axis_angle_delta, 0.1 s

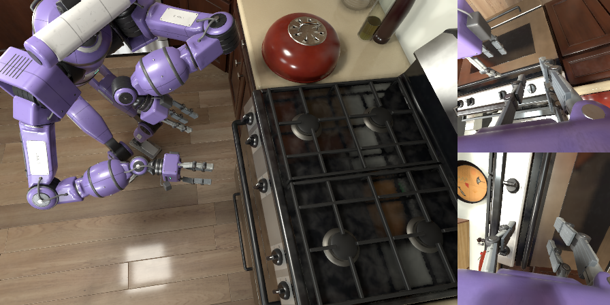R 627 -8 766, 82 57 -8, -6 -5 -100, 76. L 484 53 887, 56 42 -72, -60 80 0, 36. Camera 886 -315 1800, -21 36 -91, 80 60 5

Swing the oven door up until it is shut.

done
